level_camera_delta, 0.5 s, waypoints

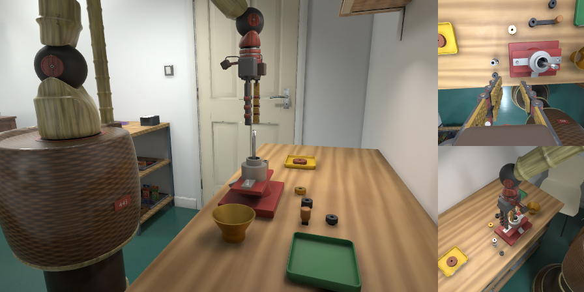R 95 115 851, 0 100 -1, -35 -1 -93, 38. Base. Camera 346, -1 23 97, 100 3 0

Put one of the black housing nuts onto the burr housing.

R501619576501499501500 B500500500
